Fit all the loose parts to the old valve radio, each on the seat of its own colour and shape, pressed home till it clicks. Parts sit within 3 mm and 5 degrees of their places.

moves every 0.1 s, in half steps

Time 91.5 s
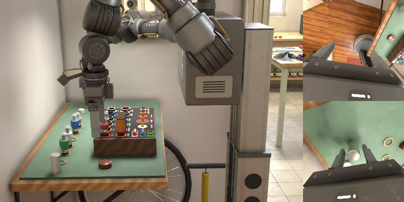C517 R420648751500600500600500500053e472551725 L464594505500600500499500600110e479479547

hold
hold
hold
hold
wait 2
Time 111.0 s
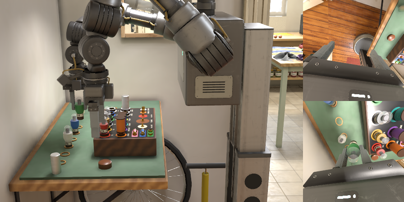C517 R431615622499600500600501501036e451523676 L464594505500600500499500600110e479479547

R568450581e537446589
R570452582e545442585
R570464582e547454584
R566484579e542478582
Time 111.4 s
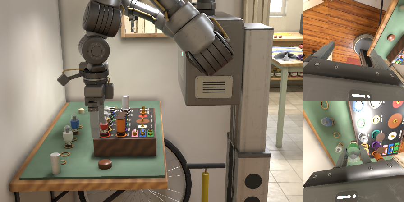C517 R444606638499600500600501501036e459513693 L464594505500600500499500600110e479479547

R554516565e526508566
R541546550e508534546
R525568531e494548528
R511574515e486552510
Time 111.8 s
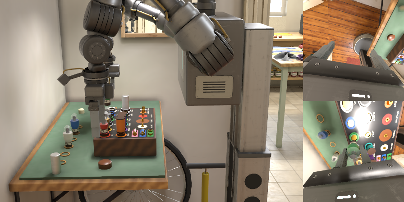C517 R453613649499600500600501501036e462518704 L464594505500600500499500600110e480479547

R504560506e486542503
R504538501e490526498
R502516501500500500500
R502506501
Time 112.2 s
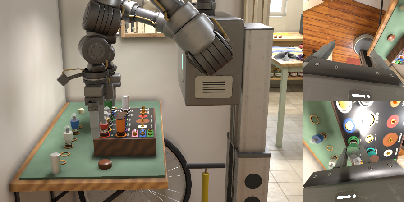C517 R454622650500600500600500501036e460524703 L464594505500600500499500600110e479479547

hold
hold
hold
R501502498
R501508498
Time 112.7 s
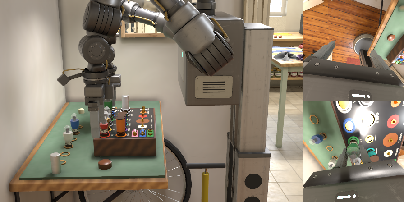C517 R454622650500600500600500501036e460525703 L464594505500600500499500600110e479479547

R499512497
R499514497
R498514499
R500514500
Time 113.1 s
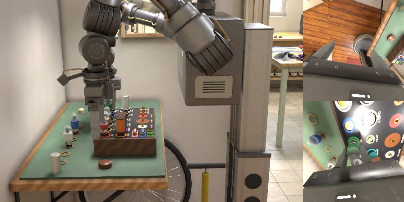C517 R454625649500600500600500501036e459527703 L464594505500600500499500600110e479479547

R502514501
R502514501
R500514500
R500518500
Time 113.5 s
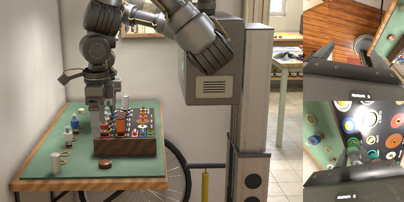C517 R454627649499600500600501501036e458528702 L464594505500600500499500600110e479479547

R500520500
R500522500
R500522500
hold
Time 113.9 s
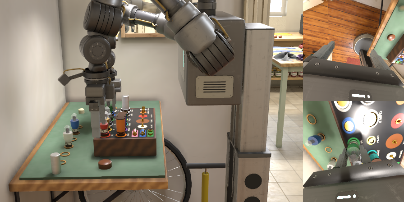C517 R454627650499600501600501501036e458529702 L464594505500600500499500600110e479479547

hold
hold
R498502499
R500502500498500499513
hold
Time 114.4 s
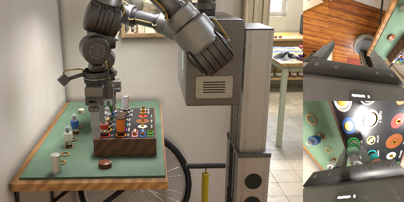C517 R454627650499600500600501501036e458529703 L464594505500600500499500600110e480479547

hold
hold
hold
hold
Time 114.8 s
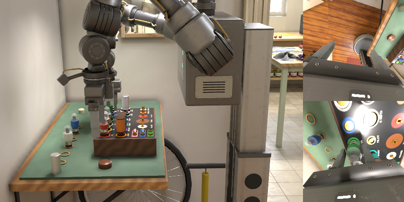C517 R454627649500600500600500501049e458529703 L464594505500600500499500600110e480479547

R502480501
R503458499
R501430498
R498416499501500498508
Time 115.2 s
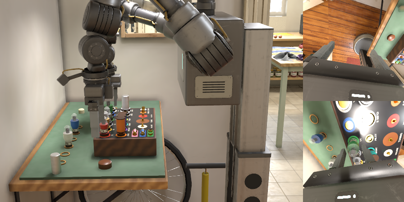C517 R454620649499600500600501501049e460524704 L464594505500600500499500600110e480479547

R483420504
R464442510
R436476516e507484503
R414508523e495506496
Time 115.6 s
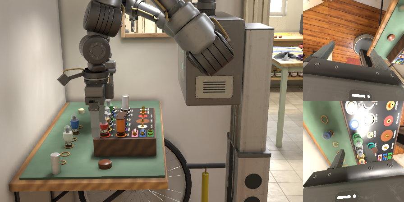C517 R447607651500600500600500501057e464516705 L464594505500600500499500600110e479479547

R403534525e483524487
R403548525
R403560525
R410564524
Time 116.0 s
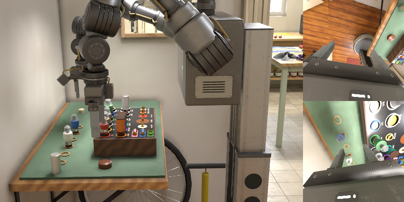C517 R427616656501600500600499501057e460522702 L464594505500600500499500600110e479479547

R426564521
R443562515
R469550508
R489536502
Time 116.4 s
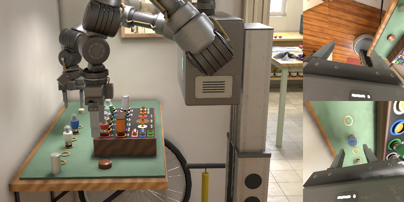C517 R416628659501600500600499501057e455531697 L463594505500600500499500600110e479479547

R500518500
hold
hold
hold
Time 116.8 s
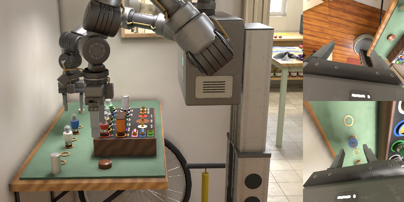C517 R416630659500600500600500501057e455532697 L464594505500600500499500600110e479479547

hold
R500524500
R500548500
R500568500
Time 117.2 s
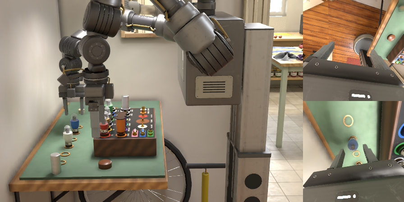C517 R416636659501600500600499501057e454535697 L464594505500600500499500600110e479479547

R497570501
R498556499
R500534500
R501514498
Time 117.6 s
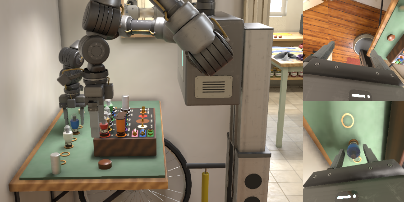C517 R415646659501600500600499501057e453543695 L463594505500600500499500600110e479479547

hold
R500500500
R499500502500500500469
hold
